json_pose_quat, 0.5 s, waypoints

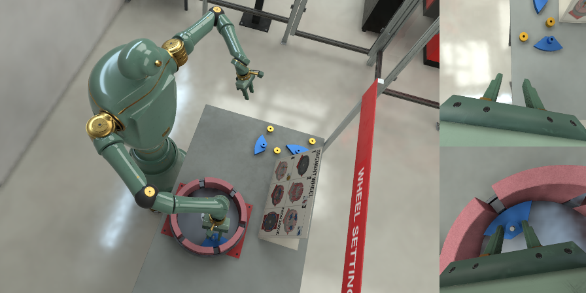R 617 -296 923, 17 -40 -90, -93 -37 -1, 39. L 398 392 1032, 38 1 -92, 2 -100 0, 44. Base. Camera 687 -527 2307, -18 41 -90, 85 52 6
{"right": {"position": [0.617, -0.296, 0.923], "rotation": [0.121, 0.806, -0.549, 0.185], "gripper": 0.039}, "left": {"position": [0.398, 0.392, 1.032], "rotation": [0.002, -0.981, -0.009, -0.194], "gripper": 0.044}, "base": [0.000, 0.000, 0.000]}

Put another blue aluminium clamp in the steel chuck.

{"right": {"position": [0.584, -0.297, 0.969], "rotation": [0.100, 0.866, -0.460, 0.169]}, "left": {"position": [0.398, 0.393, 1.032]}}
